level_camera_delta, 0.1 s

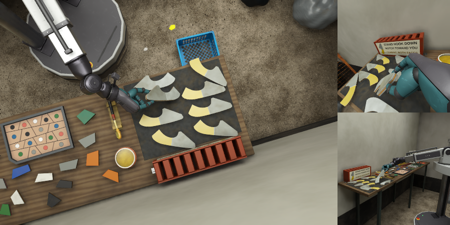R -83 1222 170, 72 60 35, 41 4 -91, 9, tips 14 28 122, 16 70 123, 7 32 70, -8 29 64, -17 31 57. Base. Camera 2144, 0 100 9, 100 0 0

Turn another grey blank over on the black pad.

R481527491493500517491t502517494i501485497m500500500r500500499l501500501 B500500500
